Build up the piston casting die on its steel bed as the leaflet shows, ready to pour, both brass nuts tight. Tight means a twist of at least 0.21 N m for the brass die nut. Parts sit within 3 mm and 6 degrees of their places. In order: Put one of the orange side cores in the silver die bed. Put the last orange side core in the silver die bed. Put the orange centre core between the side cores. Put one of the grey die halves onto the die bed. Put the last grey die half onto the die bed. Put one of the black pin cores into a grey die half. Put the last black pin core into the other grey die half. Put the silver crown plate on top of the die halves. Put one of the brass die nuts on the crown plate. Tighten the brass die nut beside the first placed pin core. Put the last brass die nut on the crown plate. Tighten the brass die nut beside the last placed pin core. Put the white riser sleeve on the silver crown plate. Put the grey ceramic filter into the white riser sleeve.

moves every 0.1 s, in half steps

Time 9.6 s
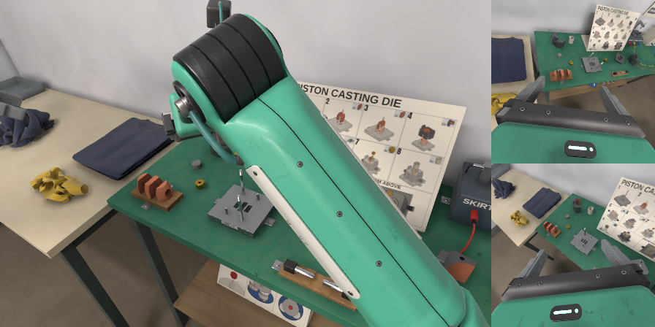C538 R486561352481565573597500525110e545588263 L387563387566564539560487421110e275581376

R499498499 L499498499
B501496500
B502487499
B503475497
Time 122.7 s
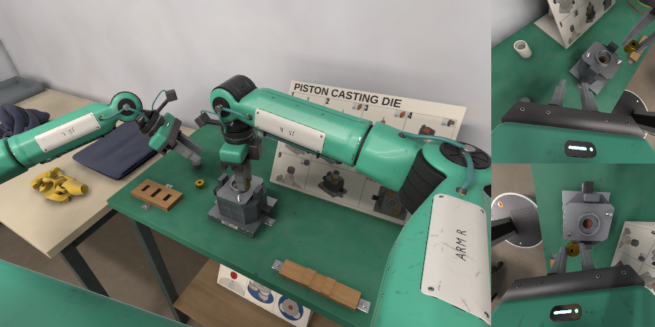C538 R491621384501600500533500594025e564575327 L461622416568573500500500400030e345592368

R466518498501472501500
R486516497499486501500
R497510497
R500504497501500501500
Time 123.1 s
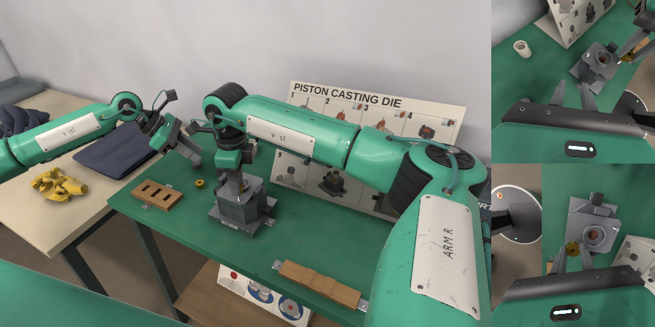C538 R486625384500600500520500598025e561577328 L462622416568573500500500400030e345592368

hold
hold
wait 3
R503500497
R504504496
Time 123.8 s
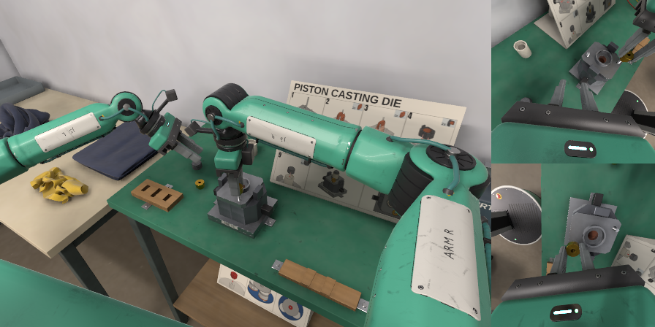C538 R486625384500600500521500598025e561577328 L461622416568573500500500400030e345592367

R504506496
R503506497
R503506497
R500508497
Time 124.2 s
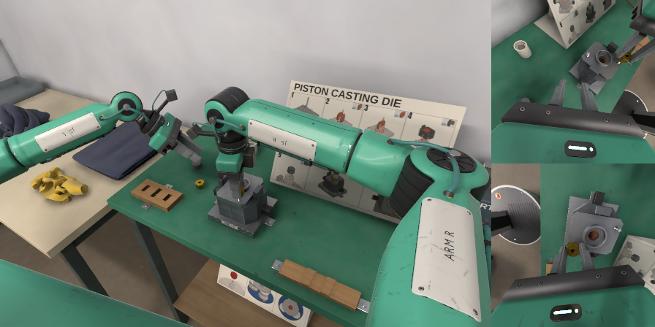C538 R487627384500600500520500598025e562578328 L461622416568573500500500400030e345592367

R500508497
R501508499
R503506497
R501506496
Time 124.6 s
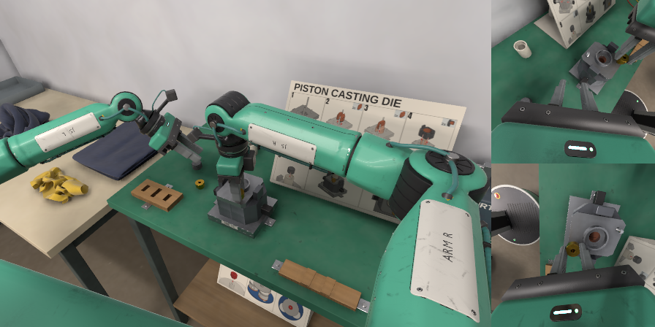C538 R487629384500600500520500598025e562579328 L461622416568573500500500400030e345592367

R500504497
R501504496
hold
R501498499
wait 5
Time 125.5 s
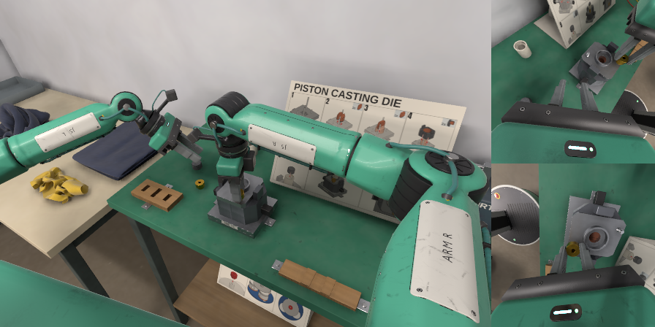C538 R487629384500600500520500598025e561579328 L461622416568573500500500400030e345592368

R501498496500544500504
R501498496499590499500
R501498496499608499500
R503498497500610500500
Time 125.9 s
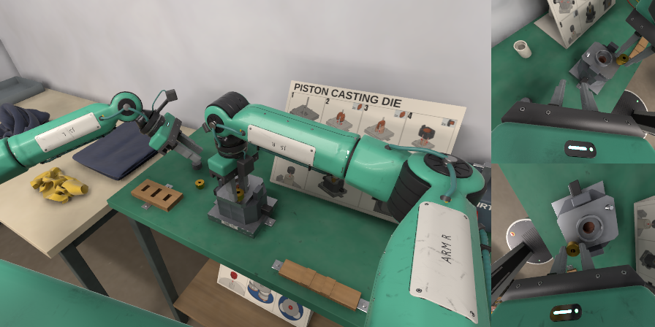C538 R486629384500600500574500567026e561581328 L461622416568573500500500400030e345592367

R503498497500610500500
R503498497497610500500
R503498497497610500500
R503498497500610500500
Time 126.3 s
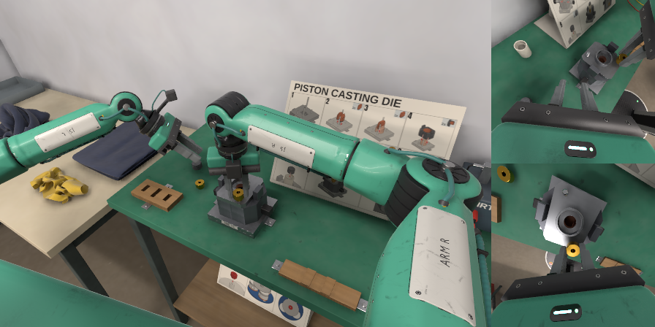C538 R486629384500600500600500492026e561583328 L461622416568573500500500400030e345592367

R503498497500610500500
R503498497499610499500
R503498497499610499500e493524499
R503498497499610499500
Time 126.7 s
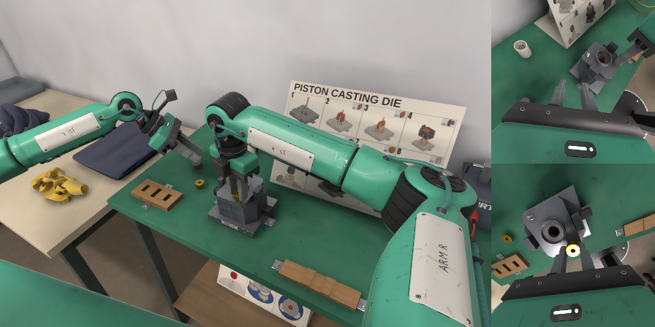C538 R486629384499600500570500428026e560586327 L461622416568573500500500400030e345592368

R503498497499610499500
R503498497499610499500
R504498496499610499500
R504500496499602501510
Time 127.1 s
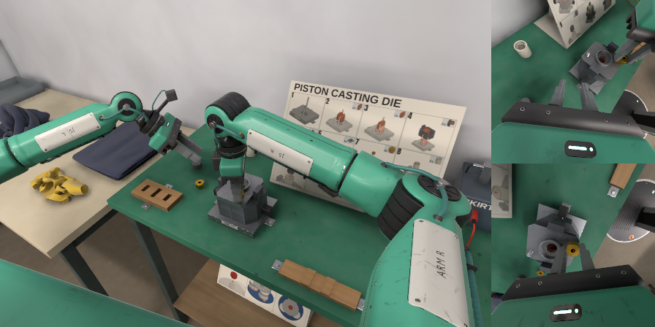C538 R486629384499600501486501401026e559590327 L461622416568573500500500400030e345592368

R504500496499564501500
R503498497500524500500
hold
R500498497499492499500
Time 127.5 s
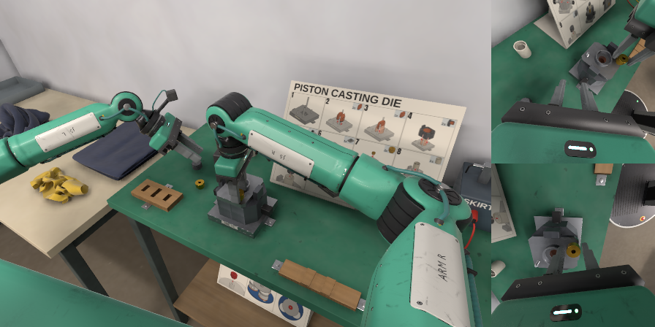C538 R487629384499600501467500406036e559591327 L462622416568573500500500400030e345592368

R500498497500454500500
R500498497500412500500
R503498497500392500500
R503498497501390501500
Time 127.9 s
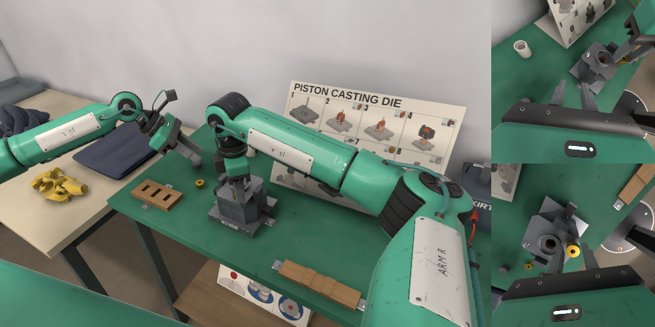C538 R487630384500600500530500405036e560588327 L461622416568573500500500400030e345592367

R501498499501390501500
R500498497501388501500
R500498497500388500500
R500498497501390499500
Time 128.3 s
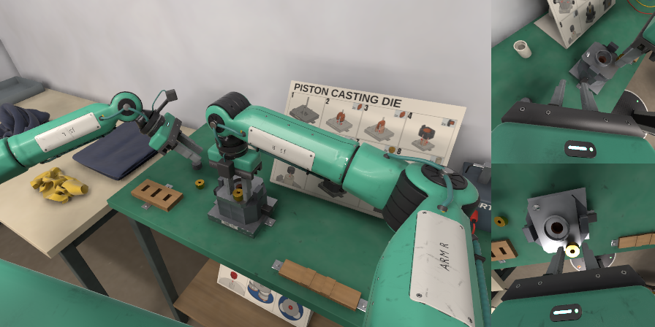C538 R487630384500600499586500449036e560585327 L461622416568573500500500400030e345592367

R500498497503390500500
R501498496501388501500
R503498497501388501500
R501498499500390500500
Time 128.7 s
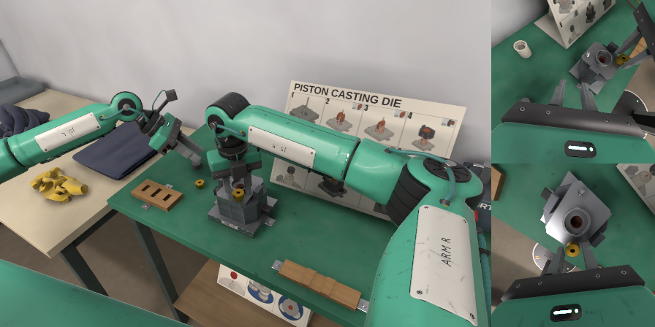C538 R487630384500600500592500538036e561582327 L461622416568573500500500400030e345592367

R501498499500390500500
R500496497501390501500
R501498496501388501500
R501498496500388500500
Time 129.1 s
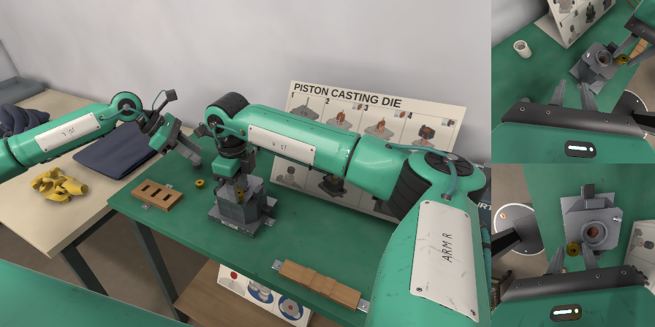C538 R487630384500600500534500594036e561580328 L461622416568573500500500400030e345592367

R501498499500390500500
R501498499501390501500
R501498499501388501500
R501498496501388501500
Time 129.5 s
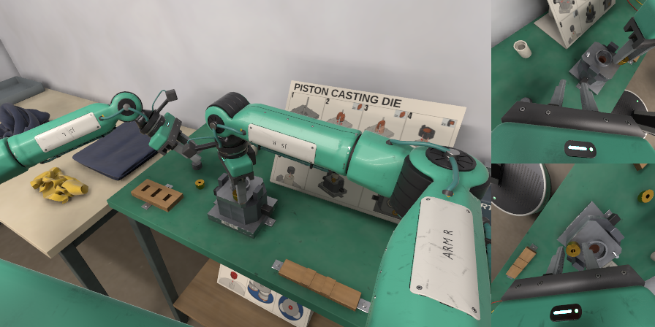C538 R487630384500600500464500593036e562578328 L461622416568573500500500400030e345592367

R501498496500390500500
R500498497501390499500
R500498497501390501500
R500498497501388501500
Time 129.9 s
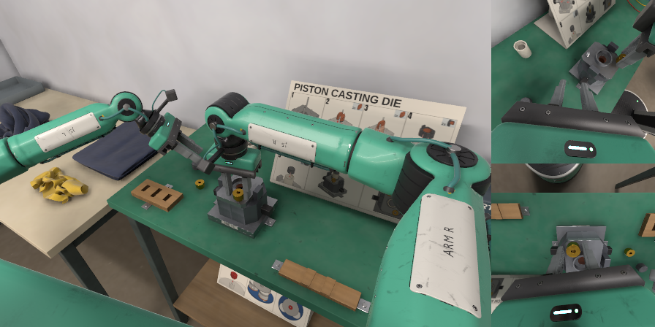C538 R486630384500600500407499537036e562576328 L461622416568573500500500400030e345592367

R503498497500388500500
R503498497501390499500
R501498499503390500500
R501498499501396501500
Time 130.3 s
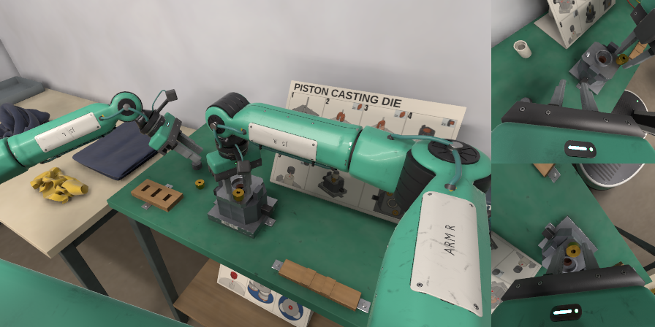C538 R487630384499600501415500448036e562575328 L461622416568573500500500400030e345592367

R500498497500434500500
hold
hold
hold
R501496499500500500486
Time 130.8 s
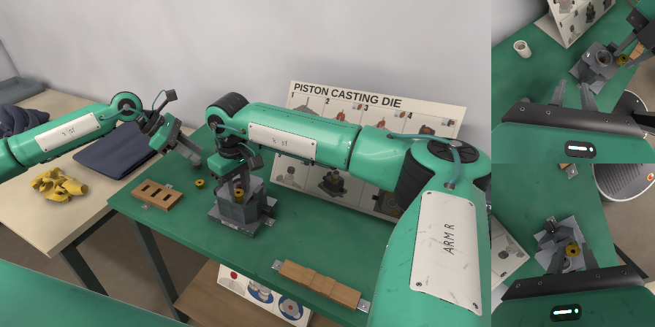C538 R486630384500600500426500432036e562575328 L461622416568573500500500400030e345592367

R501494499
hold
R501496499500508500500
R501496499500546500500
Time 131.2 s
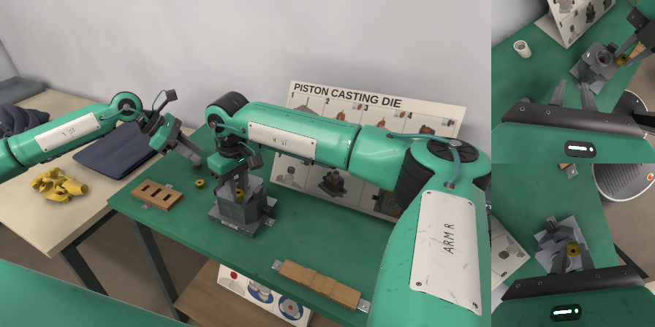C538 R486629384500600500425500434026e562574328 L461622416568573500500500400030e345592367

R501496499500588500494
R503496497500608500500
R503496497500610500500
R503496497500610500500
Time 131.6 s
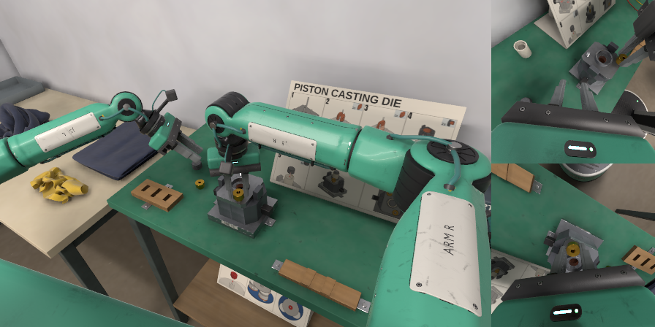C538 R486629384500600501400500500026e562575328 L461622416568573500500500400030e345592367

R503496497500610500500
R501496499500612500500
R501496499499612501500
R503496497499612501500
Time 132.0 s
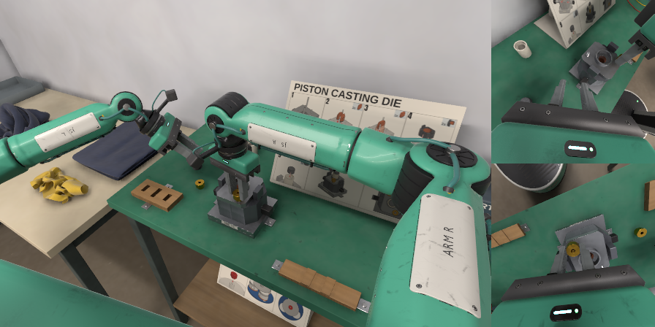C538 R486629384500600501432499574026e562577328 L461622416568573500500500400030e345592367

R503496497500610500500
R503496497499610499500
R503496497499612499500
R503496497500612500500
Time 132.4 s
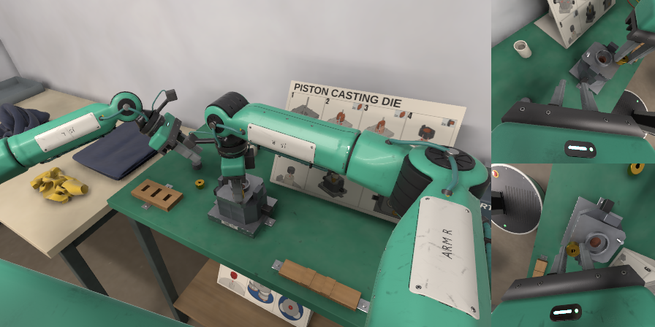C538 R486629384500600500498500600026e561578328 L461622416568573500500500400030e345592367

R503496497500610500500e497514500
R503496497500610500500
R503496497499612501500
R503496497499612501500
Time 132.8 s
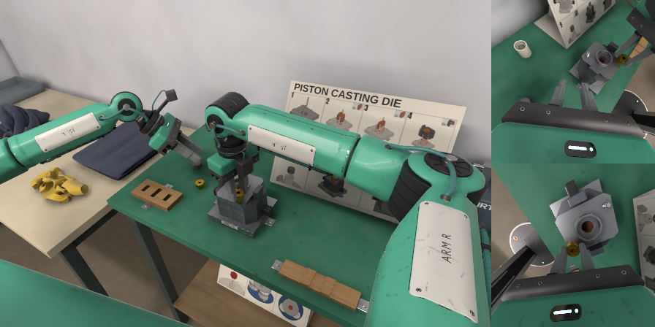C538 R486629384500600500572500569026e561580328 L461622416568573500500500400030e345592368

R503496497499612499500
R503496497499610499500
R503496497499610501500
R503496497500612500500
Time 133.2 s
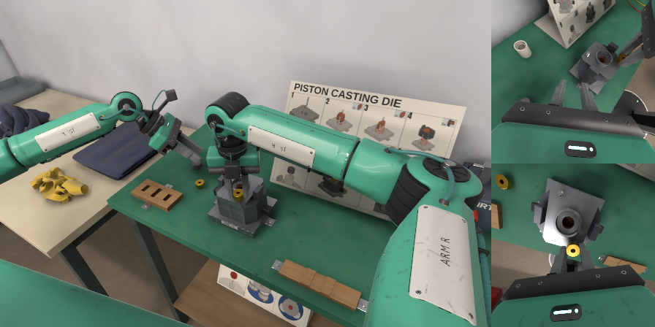C538 R486629384500600500600500494026e561583327 L461622416568573500500500400030e345592368

R503498497499612499500e490520502
R503498497499612499500
R503498497500610500500
R503498497500610500500
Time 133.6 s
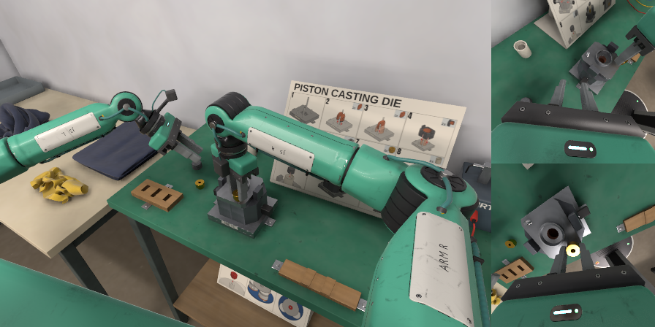C538 R486629384499600500555501416026e560586327 L461622416568573500500500400030e345592367

R503498497497612500500
R503498497497612500500
R503498497500604500510
R503498497500564500500
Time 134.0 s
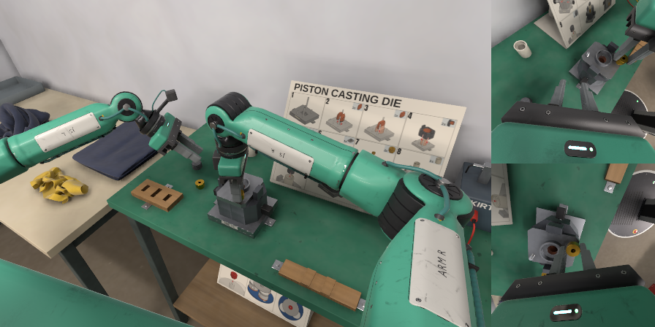C538 R486629384499600501477501403036e560589327 L461622416568573500500500400030e345592368

R501498496497524500500
R500498497
R499498499500492500500
R500498497503452500500
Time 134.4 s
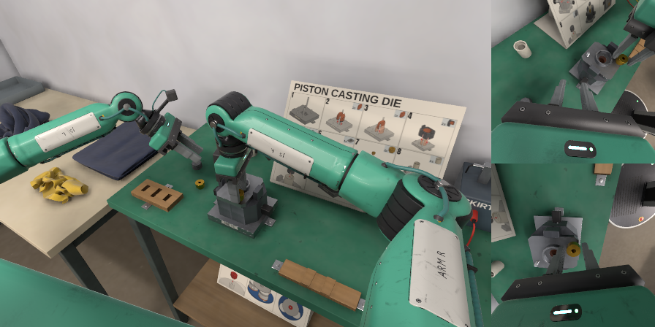C538 R486629384499600500469500405036e559590327 L461622416568573500500500400030e345592367

R501498496503412500500
R503498497500394500500
R500498497500390500500
R500498497500388500500
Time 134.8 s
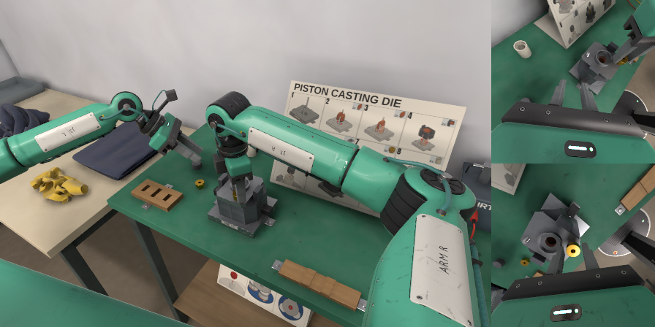C538 R486629384499600500540500408036e560587327 L461622416568573500500500400030e345592367

R503498497500388500500
R501498499501390501500
R500498497501390501500
R500498497501388501500
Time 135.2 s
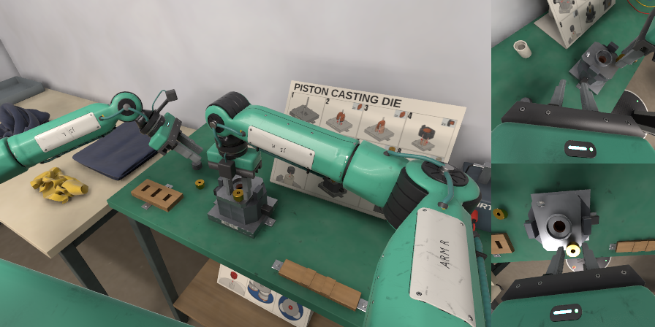C538 R486629384500600500594500467036e561583328 L461622416568573500500500400030e345592367

R503498497501388501500
R503498497501390501500
R500498497503390500500
R500498497503388500500
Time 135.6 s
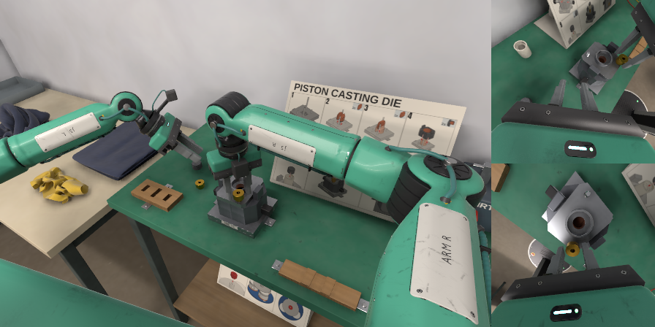C538 R487629384500600500593500538036e561581328 L461622416568573500500500400030e345592367

R500498497500388500500
R503498497500390500500
R501498499501390501500
R501496499501390501500
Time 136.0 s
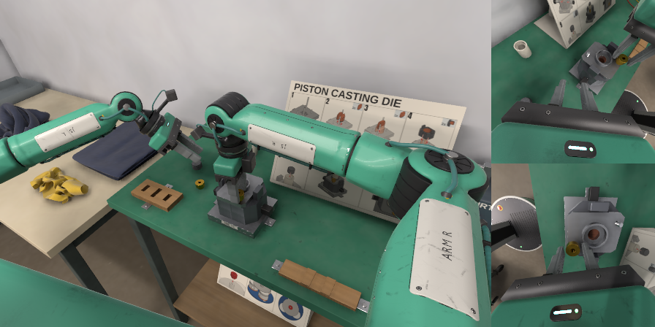C538 R487630384500600500535500594036e561579328 L461622416568573500500500400030e345592367

R501496496500388500500
R501498496501388499500
R500500497501390501500
R501498499501390501500
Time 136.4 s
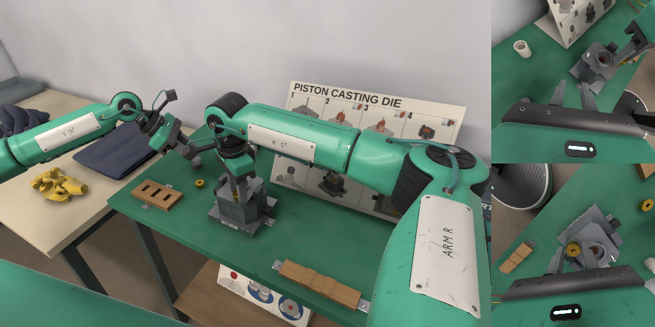C538 R486629384500600500445500584036e562577328 L461622416568573500500500400030e345592367

R501498499500390500500
R500498497500388500500
R500498497500388500500
R503498497503390500500
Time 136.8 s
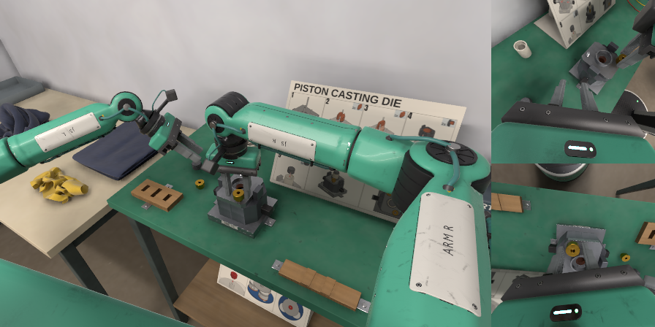C538 R486629384500600500403500526036e562575328 L461622416568573500500500400030e345592367

R503498497503390500500
R503498497500390500500
R500498497500396500500
R500498497500434500500
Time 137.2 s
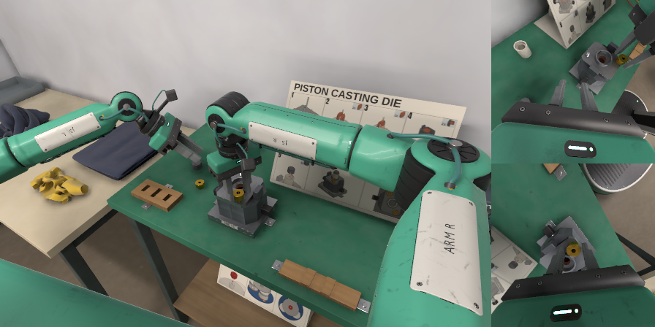C538 R487629384500600500420500440036e562574328 L461622416568573500500500400030e345592367

hold
hold
R500498497501500501500
hold
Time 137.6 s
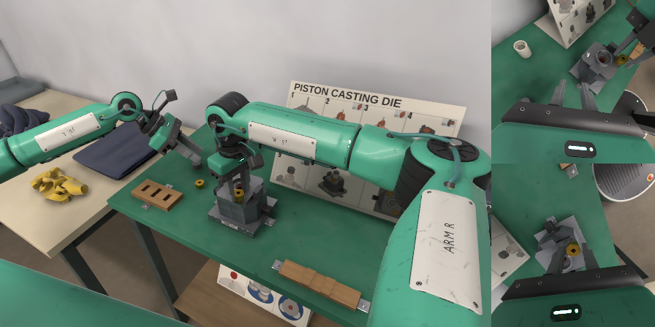C538 R487629384500600500427500432036e562574328 L461622416568573500500500400030e345592367

R503498497500500500500
R503498497500500500486
hold
hold
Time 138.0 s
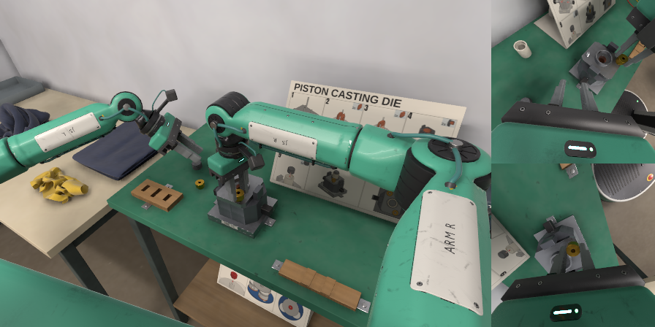C538 R487629384499600500427500432026e562574328 L461622416568573500500500400030e345592367

hold
R501498499500508500500
R501498499500546500494
R501498499500588500500
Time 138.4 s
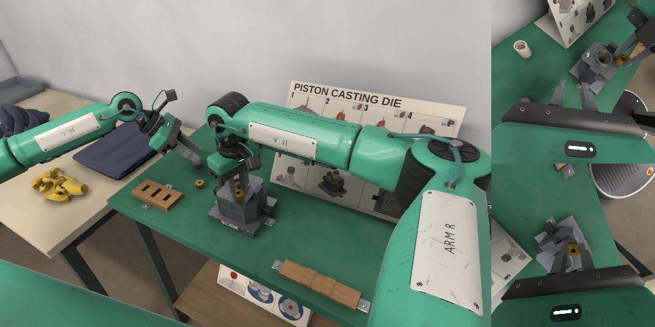C538 R486629384499600500418500443026e562574328 L461622416568573500500500400030e345592367

R501498499500608500500
R501498499499610499500
R501498499499610499500
R501498499500612500500
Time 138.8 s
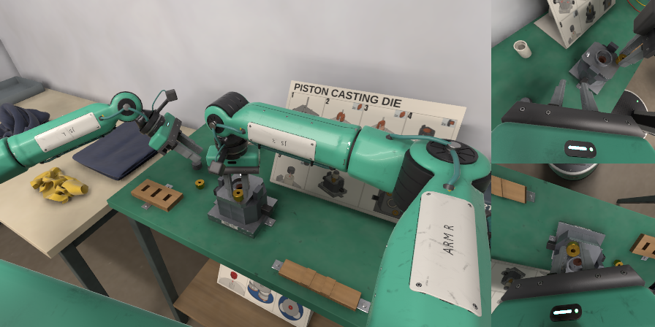C538 R486629384500600500402500520026e562575328 L461622416568573500500500400030e345592367

R501498499500612500500
R501498499500612500500
R503498497500612500500
R503498497500610500500
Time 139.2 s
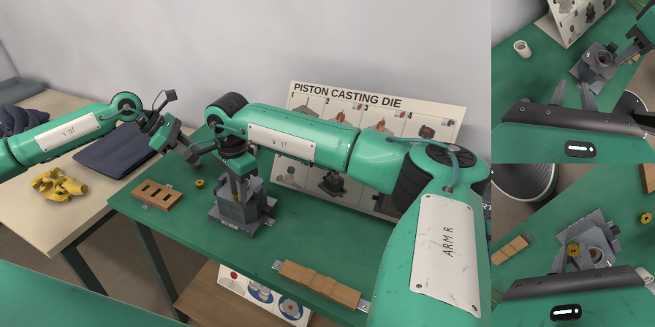C538 R486629384500600500449500586026e562577328 L461622416568573500500500400030e345592367

R503498497500610500500
R503498497500612500500
R503498497499612501500
R503498497499610501500e497518500
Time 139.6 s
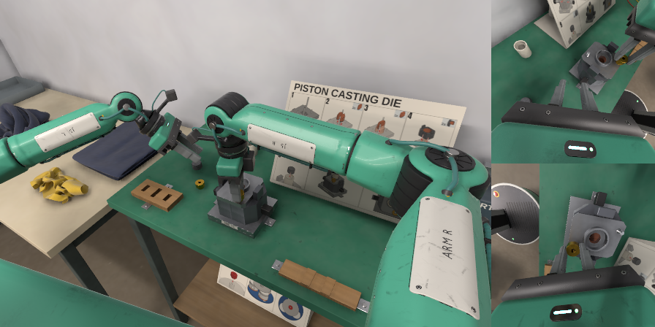C538 R486629384500600501529500596026e562578328 L461622416568573500500500400030e345592367

R503498497499610499500
R503500497499612499500
R503500497497612500500
R503500497499612501500
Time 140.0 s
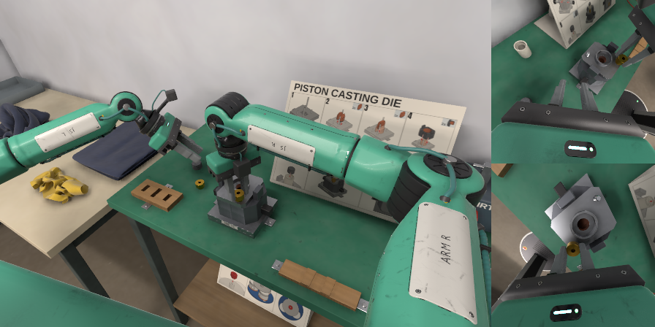C538 R486630384500600500590500544026e561581328 L461621416568573500500500400030e345592368

R503500497500610500500
R503500497499610499500
R503500497499612499500
R503500497500612500500
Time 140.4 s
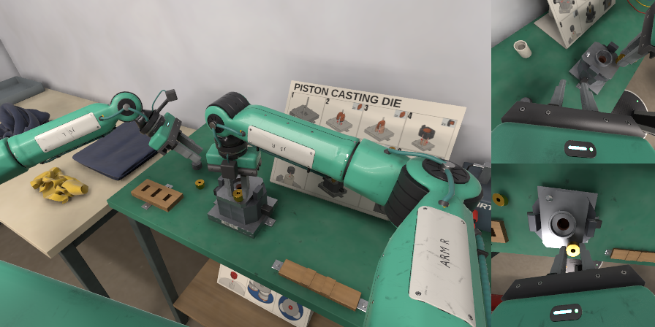C538 R486630384500600500596500474026e561583328 L461622416568573500500500400030e345592368

R503500497500610500500e492524500
R503500497497610500500
R503500497499612501500
R503500497499612499500
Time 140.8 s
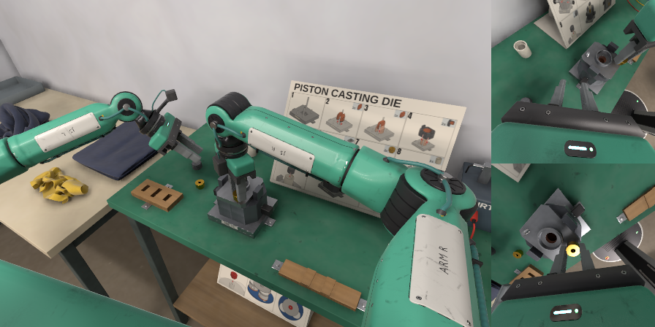C538 R486630384499600500536501407026e560587327 L461622416568573500500500400030e345592368

R503500497499610499500
R503500497500604500510
R503500497500566500500
hold
